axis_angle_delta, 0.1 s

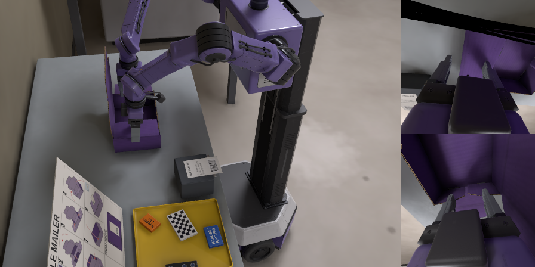R 492 -110 83, 1 0 -100, 99 -14 1, 65. L 525 125 94, 9 -1 -100, -14 -99 0, 74. Base. Camera 665 1267 1147, -23 -69 -68, -95 30 2

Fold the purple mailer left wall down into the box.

right position: 0.1 -0.1 -0.7; rotation: -0.24 0.97 -0.06 0.6; gripper: 6.6
left position: 0.0 -0.2 -0.1; rotation: 0.60 -0.80 0.00 0.5; gripper: 6.6
base: 0.0 0.0 0.0
